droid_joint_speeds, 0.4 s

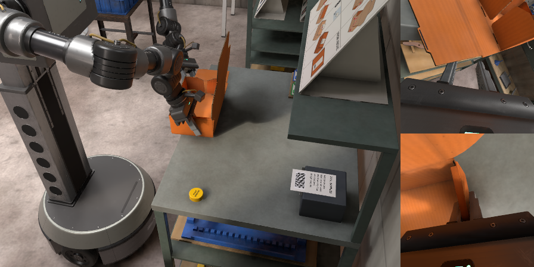R joints 87 15 -116 97 -59 -31 -12, 570 -115 845, 43 1 -90, 4 -100 1, 10. L joints 50 54 -113 105 23 -5 -95, 463 195 790, 55 -71 -45, -53 -71 46, 38. Torso joints 763. Base. Camera 858 -1053 1725, -21 71 -67, 97 25 -4

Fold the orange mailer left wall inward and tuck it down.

[0.00, 0.00, 0.00, 0.00, 0.00, 0.00, 0.00, 0.92, 0.03, -0.05, 0.04, -0.09, -0.05, 0.03, 0.06, 0.71, 0.000, 0.000, 0.000, 0.000]
